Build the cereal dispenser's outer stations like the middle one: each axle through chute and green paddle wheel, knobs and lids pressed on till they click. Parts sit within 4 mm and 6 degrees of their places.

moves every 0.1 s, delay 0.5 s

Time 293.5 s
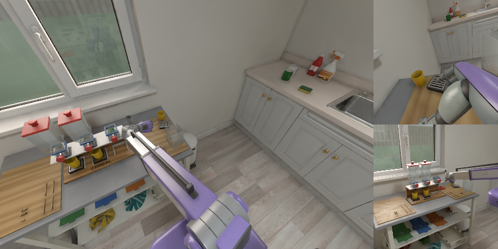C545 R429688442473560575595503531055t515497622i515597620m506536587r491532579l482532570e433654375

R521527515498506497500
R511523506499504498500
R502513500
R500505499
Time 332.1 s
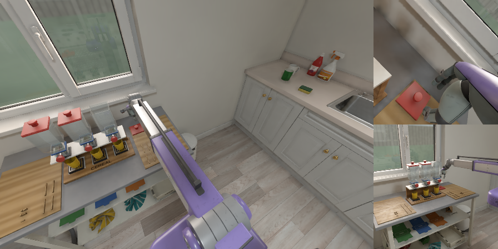C545 R405679445501600498436502577048t515516622i523579623m506579622r491531578l481532571e439625404

hold
R501501500
hold
hold
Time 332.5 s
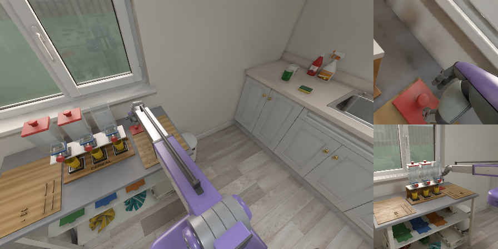C545 R401698452501600500430501571048t515516622i523579623m506579622r491531578l481532571e436642413

R502508499
R502517499
R502521498
R501516499
R501509499
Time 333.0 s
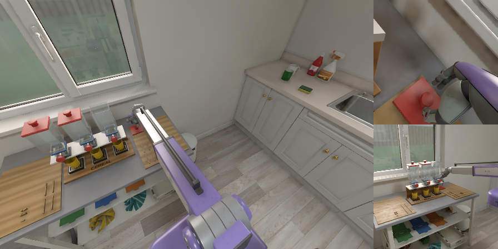C545 R401702452500600500429500570048t515516622i523579623m506579622r491531578l481532571e436648414

R501503499
hold
hold
hold
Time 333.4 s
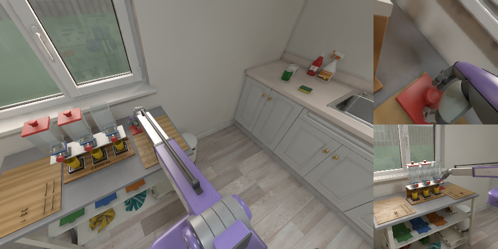C545 R401709452501600500429500570048t515516622i523579623m506579622r491531578l481532571e436653414

hold
Rt500503500i500498500m500499500
Rt500506500i500495500m500496500
hold
Ri500495500m500496500
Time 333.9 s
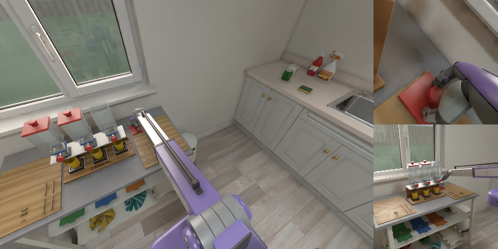C545 R401710452500600500429500571048t515516622i523579623m506579622r491531578l481532571e436655413

Rt500503500i500495500m500496500
Rt500503500i500495500m500496500
Rt500504500i500495500m500496501
Rt500504500i500495500m500496501
Rt500504500i500495500m500496500
Rt500505500i500495500m500494500
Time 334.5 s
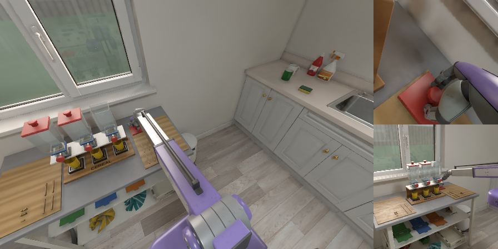C545 R401710452500600500429500571039t515521622i523574623m506575622r491531578l481532571e436655413

Rt500502500i500497500m500494500
Rt500500499i500499500m500495500
Rt500502499m500499499
Rt500509498i499495499m500498499r500500498l501500499
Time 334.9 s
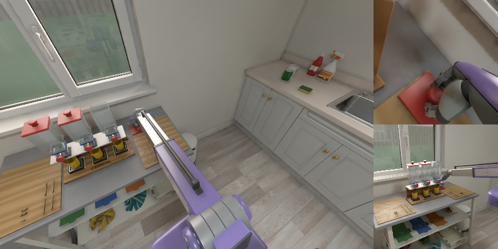C545 R401710452500600500429500571029t515525622i524568623m506570623r491531578l481532571e436655413

Rt501515496i499492498m500496498r500499496l502500497
Rt502518495i499490498m500493497l502499496
Rm500492497r500499496l502499496
Rt502515495r500499496l502499496
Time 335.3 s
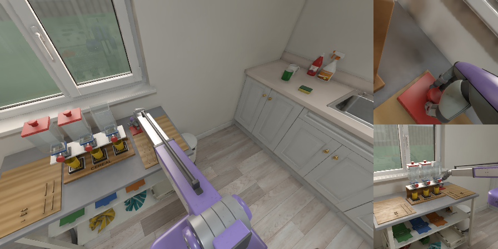C545 R401710452500600500429500571025t515525622i524566623m506564623r491531578l481532571e436655413

Ri498490498r500499496l501499496
Rr500499496l501499496
Rm500494498r500499496l501500496
Ri499492498r500499496l501500497
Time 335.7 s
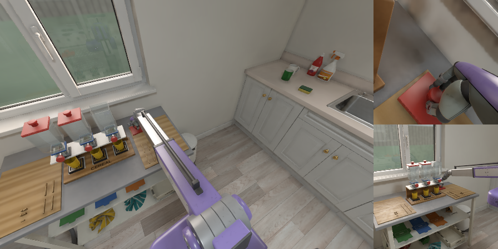C545 R401710452500600500429500571021t515529622i524564623m506564622r492530575l483531567e436655413

R501492500r500499496l501500498
R501480500r500499496l500500498
R500465498499500500500
R500453494497500499500
R500445491496500498500t503516495r500500497l500501499
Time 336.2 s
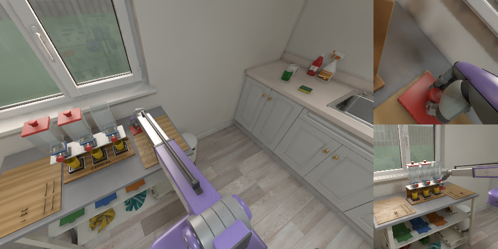C545 R401710452500600500429500571020t515528622i524563623m506563622r492529571l483530561e436655413

R500442489495500497500
R500440488494500497500
R501439488494500497500
R502440488495500497500r500501498
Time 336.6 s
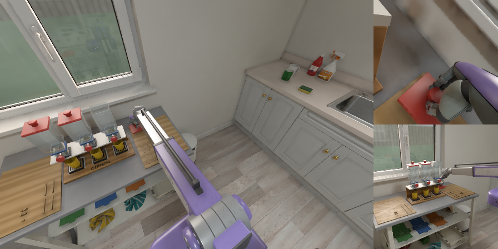C545 R401702451501600499429501571020t515528622i524563623m506563622r492528567l483530558e436645413

R503440487496501497500
R503441486496501497500
R504441486496502497500
R504441485496502497500
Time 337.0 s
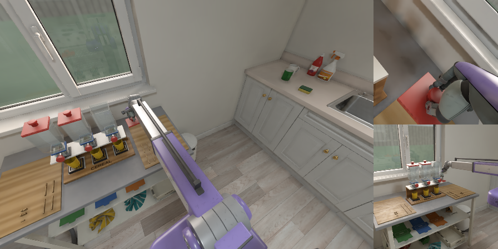C545 R401682448504600494429507570020t515528622i524563623m506563622r492528565l483531557e435629412

R504441484497502498500
R503441482498502498500
R502442480498503498500
R500443477499503499500
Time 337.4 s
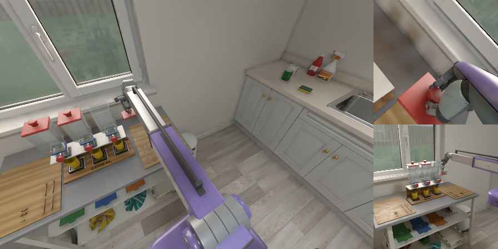C545 R402659442508599488430514570020t515528622i524563623m506563622r492529564l483531557e434608410

R498445474501503500500
R494448469503502501500
R487455463504501503500
R479467459506500505500
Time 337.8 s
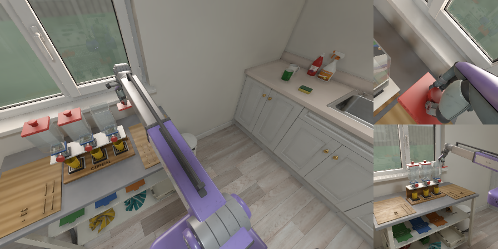C545 R403637436510598484433519572020t515528622i524563623m506563622r492529564l483531557e433587406

R470481455507498507500
R467496457507497507500
R469508463507496507500
R478516475505497505500
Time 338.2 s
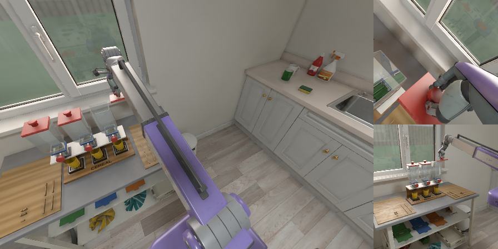C545 R402615426510598485436518575020t515528622i524563623m506563622r492529564l483531557e432569396

R489521487502498503500
R497518496
R501510500
R502502500
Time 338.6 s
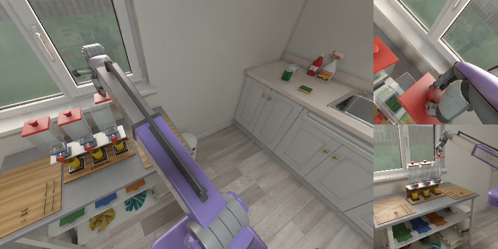C545 R391607410503600493434507575020t515528622i524563623m506563622r492529564l483531557e426564378

hold
hold
hold
R502499500
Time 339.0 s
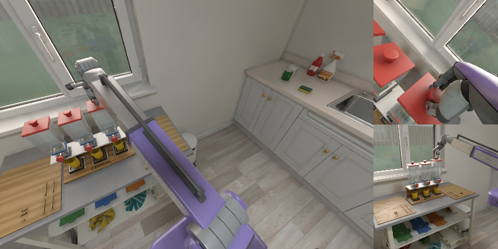C545 R384614404499600498432501573020t515528622i524563623m506563622r492529564l483531557e424572371

R503501500499499502500
R504502499498499503500
R504503500498499503500
R503504499
R502505500t504516495i498491498m499495498
R502504499
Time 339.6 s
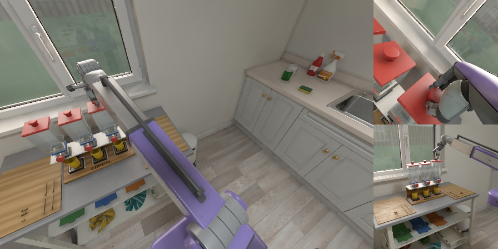C545 R384615404498600498431501573020t515528622i524563623m506563622r492529564l483531557e424573371

R502504500
R502504499
R501505500
R501505500
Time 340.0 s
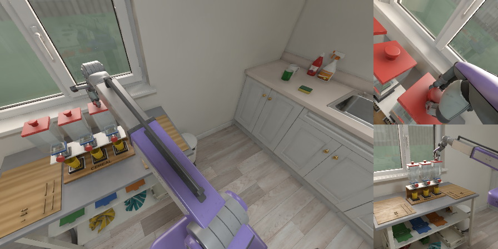C545 R385617404495600495431500572020t515528622i524563623m506563622r492529564l483531557e426575372

R501507500t502516495m500497499
R501509500
R501511500
R501512501t500516495i499492498m500494498
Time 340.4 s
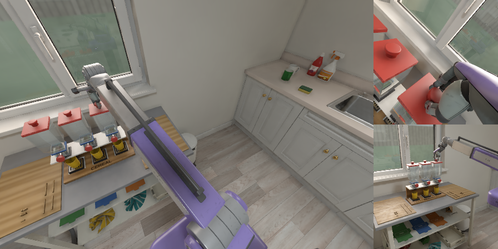C545 R385619404495600496431500572020t517528622i524563623m505562622r492529564l483531557e426577371

R501512501
hold
hold
R501506501499500500500t500508498i499495499m500497499
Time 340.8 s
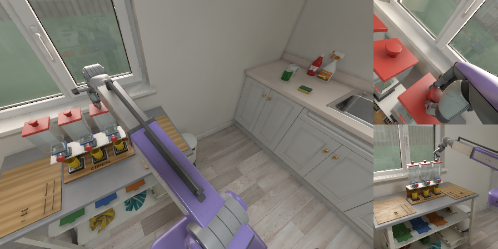C545 R385619404495600496431499572020t517528621i524564623m505563622r492529564l483531557e426577372

R501501501t500499500i500500501m500499500r500499500
R501500501i500501500m500501500r500500501
R501500500t500499500r500500499
Rt500499500i500501500m500502500r500500499
Rt500499500i500501500m500502500r500500499
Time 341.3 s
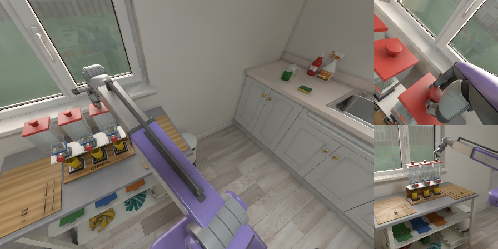C544 R387618406495600496431499572020t517529621i524564623m506563621r492529564l483531557e428576374

Rt500495500i500505499m500507500r500500501
R501498500t499489500i499511499m500513501r500500504l500500502
R501490500t498485501i499511500m501517502r499501509l500500509
R502480498t498489501m501514502r499501507l500500506
R506473492t499498501i500503500m501504501l500500507
R511471483m500498500r500501503l500501503
